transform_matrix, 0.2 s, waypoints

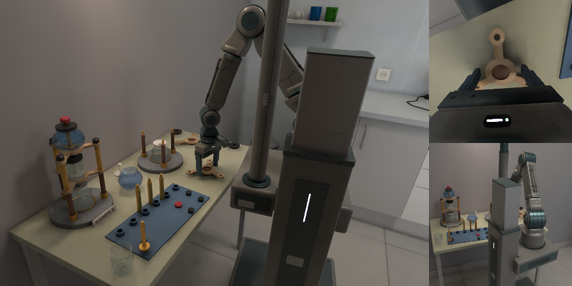R 108 370 23, 0 0 -100, -93 37 0, 91. Base. Camera -848 70 622, 86 25 -44, 30 -95 4
matrix: -0.371 -0.928 0.002 0.108 -0.928 0.371 0.004 0.370 -0.004 0.000 -1.000 0.023; gripper: 0.091
base: 0.000 0.000 0.000

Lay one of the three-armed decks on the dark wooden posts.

matrix: -0.372 -0.928 0.001 0.108 -0.928 0.372 0.004 0.370 -0.004 0.000 -1.000 0.023; gripper: 0.059
